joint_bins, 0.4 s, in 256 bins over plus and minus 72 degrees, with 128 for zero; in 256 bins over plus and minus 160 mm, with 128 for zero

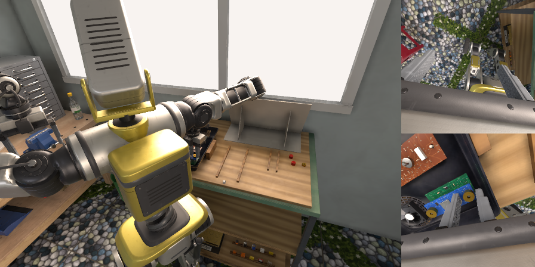R joints 2 90 -39 137 -118 65 126, 235 -324 80, 0 0 -100, -96 -30 0, 27. L joints 119 65 -86 130 -61 104 -110, 290 230 370, 0 0 -100, 0 -100 0, 110. Torso joints 454. Base. Camera -480 136 768, 68 -48 -56, -60 -80 -5

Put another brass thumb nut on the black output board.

132 133 132 130 137 129 126 81 128 128 128 128 128 128 128 255 128 128 128 128
